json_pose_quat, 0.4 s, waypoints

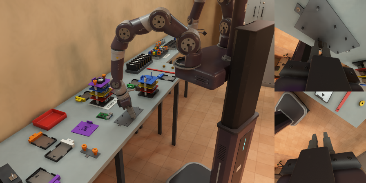R 391 -293 1067, 0 0 -100, 87 -50 0, 21. L 296 343 880, -21 -28 -94, 80 -60 0, 13. Base. Camera -554 1022 1604, 67 -57 -47, -66 -75 -4
{"right": {"position": [0.391, -0.293, 1.067], "rotation": [0.000, 0.865, 0.502, 0.000], "gripper": 0.021}, "left": {"position": [0.296, 0.343, 0.880], "rotation": [0.078, 0.880, 0.440, -0.158], "gripper": 0.013}, "base": [0.000, 0.000, 0.000]}

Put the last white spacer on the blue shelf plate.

{"right": {"rotation": [0.000, 0.865, 0.502, 0.001]}, "left": {"position": [0.297, 0.341, 0.903], "gripper": 0.000}}
